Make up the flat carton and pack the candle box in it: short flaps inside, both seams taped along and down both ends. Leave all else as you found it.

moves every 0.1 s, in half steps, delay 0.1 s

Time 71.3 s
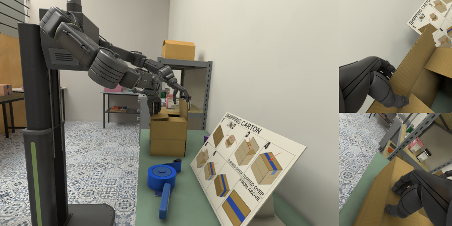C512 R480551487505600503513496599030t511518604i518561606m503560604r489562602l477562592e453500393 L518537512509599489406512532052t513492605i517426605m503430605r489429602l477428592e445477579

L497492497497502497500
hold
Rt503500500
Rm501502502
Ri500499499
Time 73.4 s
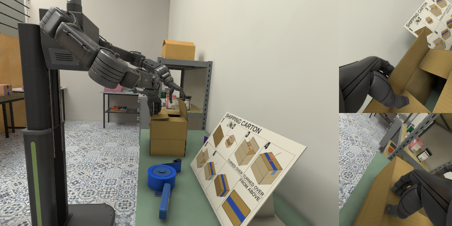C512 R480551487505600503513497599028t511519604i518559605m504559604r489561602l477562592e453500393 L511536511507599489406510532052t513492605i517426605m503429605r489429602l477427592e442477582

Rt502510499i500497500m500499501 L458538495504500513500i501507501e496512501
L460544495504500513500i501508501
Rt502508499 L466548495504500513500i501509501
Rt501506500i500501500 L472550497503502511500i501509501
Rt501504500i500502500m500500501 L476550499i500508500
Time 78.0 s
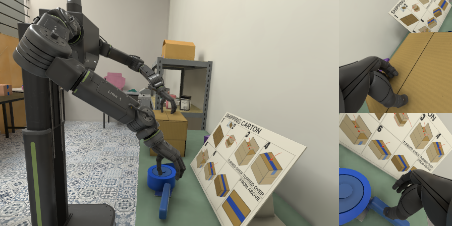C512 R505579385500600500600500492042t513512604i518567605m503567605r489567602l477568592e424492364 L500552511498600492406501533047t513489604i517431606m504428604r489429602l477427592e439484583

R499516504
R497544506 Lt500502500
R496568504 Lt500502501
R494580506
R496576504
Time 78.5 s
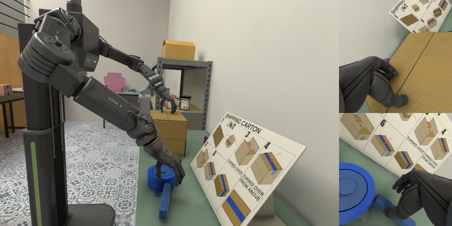C512 R504586386500600501600500492042t513512604i518567605m503567605r489567602l477568592e425496366 L500552511498600492406501533047t513489604i517431606m504428604r489429602l477427592e439484583

R496566504
R497546503
R499526504
hold
hold
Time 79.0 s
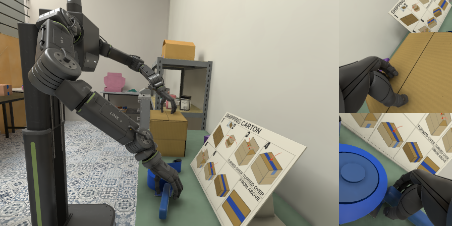C512 R504596386500600501600500492042t513512604i518567605m503567605r489567602l477568592e426504371 L500551511498600492406500533047t513489605i517431606m504428604r489429602l477427592e439484582

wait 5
R497496503
hold
hold
hold
Rt500501500
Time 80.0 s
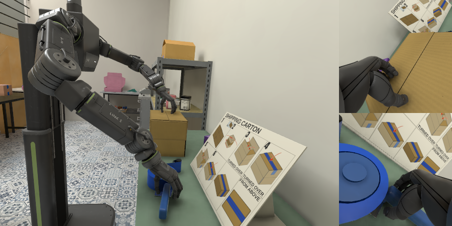C512 R504596386500600500600500492042t513512604i518567605m503567605r489567602l477568592e426504371 L500551511498600492406500533047t513489605i517431606m504428604r489429602l477427592e439484582

Rt500506500i500495500m500495500r500495500l500496500
hold
Ri500495500r500495500
Rt500504500i500495500m500495500r500495500l500496500
R500500503t500503500i500495500m500496500r500495500l500496500
Rt500503500m500495500r500495500l500496500
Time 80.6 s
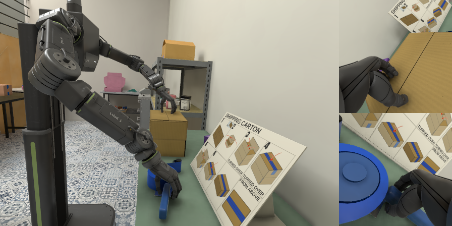C512 R504596386500600500600500492029t513518604i518560605m504560605r489560602l477563592e426504371 L500551511498600492406500533047t513489605i517431606m504428604r489429602l477427592e439484582

Rt500504500i500495500m500495500r500495500l500496500
Rt500504500i500495500m500496500r500495500l500495500
Rt500504500m500495500r500495500l500495500
Rt500502500i500495500m500495500r500495500l500495500
Rt500499500i500501500m500498500r500501500l500494500
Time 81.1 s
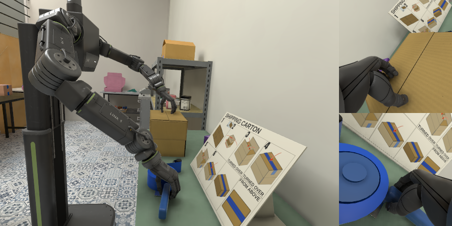C512 R504597386500600500600500492020t513522605i518554605m504554605r489554602l477556592e426504372 L500551511498600492406500533047t513489605i517431606m504428604r489429602l477427592e439484582

Rt501512497i500495498m500499499r500499500l500495500
Rt502523492i499490496m500497498r500497499
Rt503530488i499486495m500494497l501497499
Rt502527489r501496499
Rt502527489i500485495m500493497l501497499
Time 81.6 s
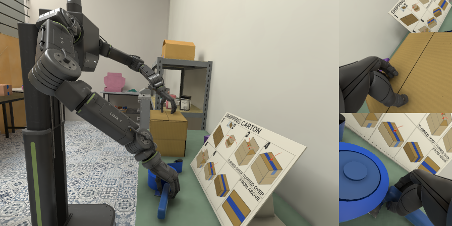C512 R504597386500600500600500492017t513524604i517553605m503553605r489553602l476552592e426504372 L500551511498600492406500533047t513489605i517431606m504428604r489429602l477427592e439484582

Rr501496499
hold
hold
hold
hold
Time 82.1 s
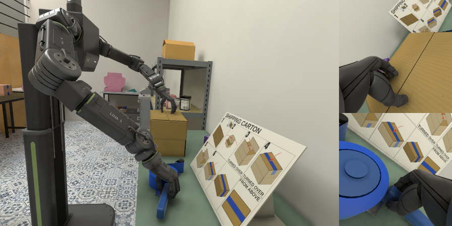C512 R504597386500600500600500492016t514524604i518553605m503553605r490552602l477551592e426504372 L500551511498600492406500533047t513489605i517431606m504428604r489429602l477427592e439484582

R500470503
R500440503
R499414501
R499402501
R497386503
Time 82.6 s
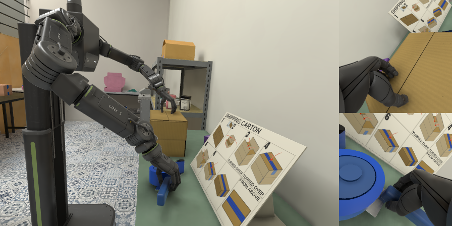C512 R504588386501600500600499492016t514523604i518553605m503552604r490551602l477550591e425500368 L500551511498600492406500533047t513489605i517431606m504428604r489429602l477427592e439484582

R500372503
R499360504t500528489m501495499
R499364504
R499398504
R497440503
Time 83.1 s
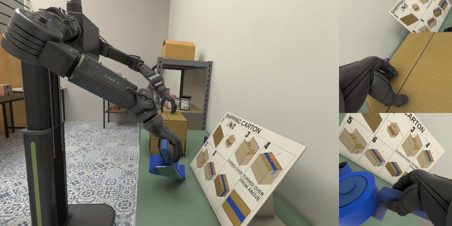C512 R504564386501600499600499491017t512523604i519553605m504553605r490550602l477549591e421485360 L500551511498600492406500533047t513489605i517431606m504428604r489429602l477427592e439484582

hold
hold
R500494503501500501500
hold
hold
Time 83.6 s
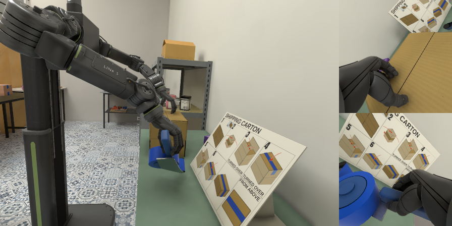C512 R504559386500600500600500492017t512524604i519553605m504553605r490550602l477549591e420481358 L500551511498600492406500533047t513489605i517431606m504429604r489429602l477427592e439484582

hold
R499496504503500500500i498487495m500489495r500490495l503491497
Rt502527489
Rm500490495l503491496
Rt502528488r501496498l504492496
Rt501528488r501498499l504492496
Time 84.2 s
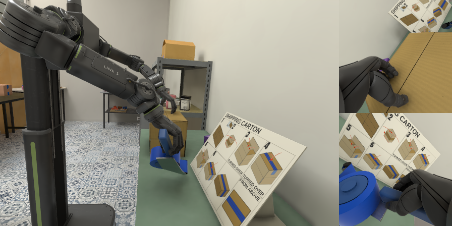C512 R504559386500600500600500492016t513523605i517553605m503552603r489545599l479542589e420481358 L500551511498600492406500533047t513489605i517431606m504429604r489429602l477427592e439484582

Rm501492497l504493495
Rt500528488r501499500l505493495
Rt499527489l505493495
hold
hold
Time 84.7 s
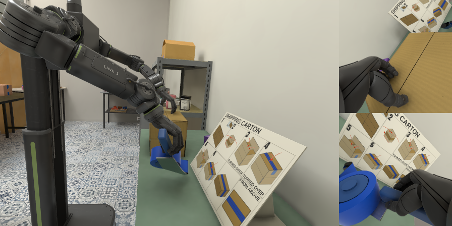C512 R504559386500600500600500492016t514523604i517553605m504551603r490546600l478539587e420481358 L500551511498600492406500533047t513489605i517431606m504429604r489429602l477427592e439484582

R500450506500498500500
R500406511499494499500l506497497
R500382528493480493500
R497386548486462486500
R498402568480446480500r500498499
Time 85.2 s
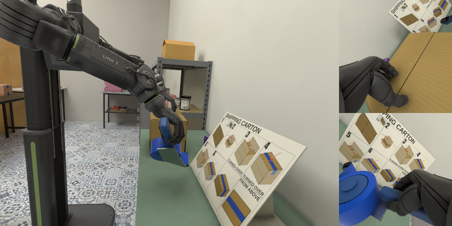C512 R504549387501600499600498495016t514523605i517553605m504552603r490546600l478538587e418476357 L500551511498600492406500533047t513490605i517431606m504429604r489429602l477427592e439484583

R499412581477436477500
R499418586476432476500
R499422586474430475500
R499422586473430473500
R499422586473430473500
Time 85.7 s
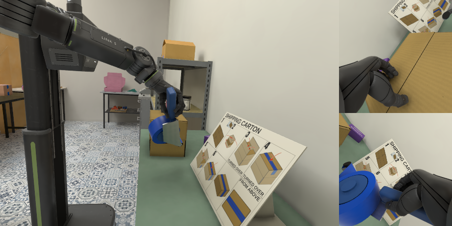C512 R505531401520597487592486537016t514523605i517552605m504552603r490546600l477538587e417472355 L500551511498600492406500533047t513490605i517431606m504429604r489429602l477427592e439484582

R499422586474430475500
R499424586474430475500e516496504
R500424585474430475500e520498506
R500424585473430473500e525500508
R499424583473430473500e533502513
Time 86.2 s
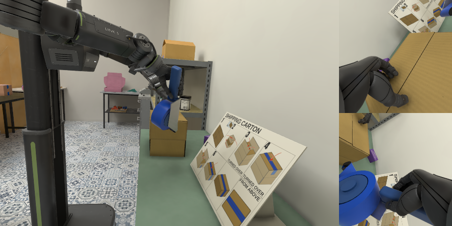C512 R506516417544588484561483578016t514523605i517552605m504552603r490546600l477538587e419471356 L500551511498600492406500533047t513490605i517431606m504429604r489429602l477427592e439484582

R499422583473428473500e538504515
R499422583473428473500e544506518
R500428582473430473500e550506521
R499460581477442477500
R499494575483454483500
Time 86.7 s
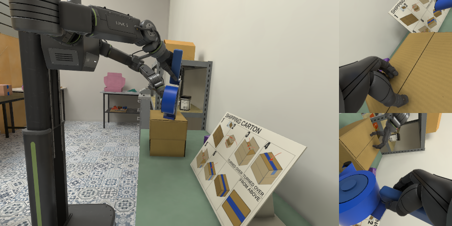C512 R506501433565576495515494599016t514523605i517552605m504551603r490545600l477538587e426472359 L500551511498600492406500533047t513490605i517431606m504429604r489429602l477427592e439484582

R497510554489472489500
R497510531
hold
hold
R499498504499500501500
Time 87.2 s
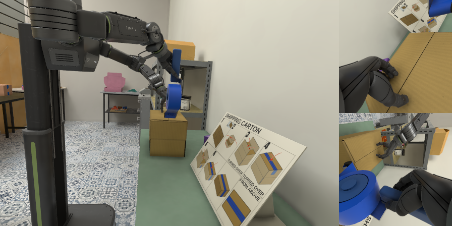C512 R507501443571570503494501600016t514523604i517553605m504552603r490545600l478538587e432474362 L500551511498600492406500533047t513490605i517431606m504429604r489429602l477427592e439484582

R499498504
hold
hold
Re500510503
Re499528504
Re499548510
